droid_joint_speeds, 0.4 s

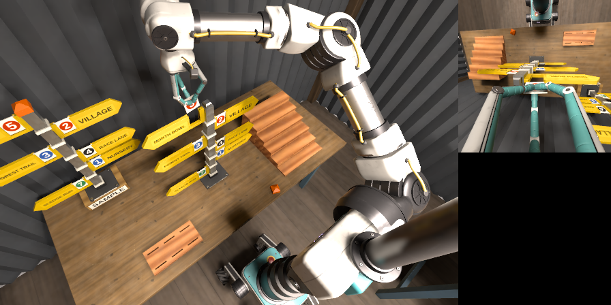R joints 127 5 -97 72 120 -103 6, 584 42 574, 2 -14 -99, 50 86 -11, 0, tips 0 -5 199, 5 2 199, -8 5 200. Torso joints 355. Base. Camera 102 274 1104, 41 -34 -84, -60 -80 3

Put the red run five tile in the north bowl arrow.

[-0.01, 0.03, -0.01, 0.11, -0.03, 0.07, 0.08, 0.97, 0.000, 0.000, 0.000, 0.000, 0.000, 0.000, 0.000, 0.000, 0.000, 0.000, 0.000, 0.000, 0.000]
